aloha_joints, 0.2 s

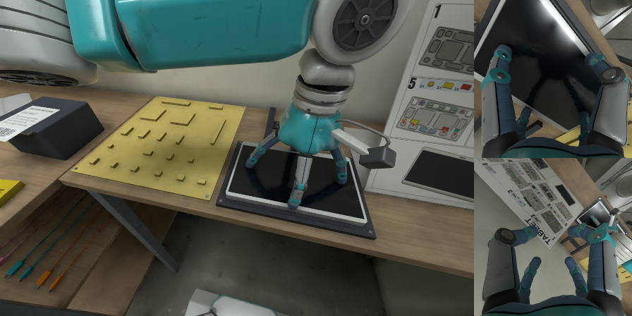R joints 117 52 -85 98 109 -102 -23, 439 -181 382, 10 -26 -96, 1 97 -26, 60, tips 0 -37 123, 36 0 123, 0 36 123, -36 0 123. L joints 60 8 -66 86 56 -95 81, 371 -33 24, 0 -1 -100, -100 1 0, 114, tips 0 64 123, 76 0 122, 0 -63 123, -77 0 122. Torso joints 430. Base. Head 13 46. Camera 154 18 260, 68 16 -71, 22 -97 0
[1.043, 0.147, -1.159, 1.510, 0.983, -1.653, 1.422, 0.90, 0.000, 0.064, 0.123, 0.076, 0.000, 0.122, 0.000, -0.063, 0.123, -0.077, 0.000, 0.122, 2.043, 0.914, -1.476, 1.708, 1.911, -1.780, -0.393, 0.47, 0.000, -0.037, 0.123, 0.036, 0.000, 0.123, 0.000, 0.036, 0.123, -0.036, 0.000, 0.123, 0.430, 0.000, 0.000, 0.000, 0.227, 0.797]

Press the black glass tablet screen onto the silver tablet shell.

[1.020, 0.146, -1.183, 1.483, 0.962, -1.620, 1.407, 0.78, 0.000, 0.042, 0.124, 0.076, 0.000, 0.122, 0.000, -0.031, 0.123, -0.076, 0.000, 0.122, 2.042, 0.912, -1.477, 1.698, 1.910, -1.782, -0.401, 0.47, 0.000, -0.036, 0.123, 0.037, 0.000, 0.123, 0.000, 0.037, 0.123, -0.037, 0.000, 0.123, 0.429, 0.000, 0.000, 0.000, 0.224, 0.795]
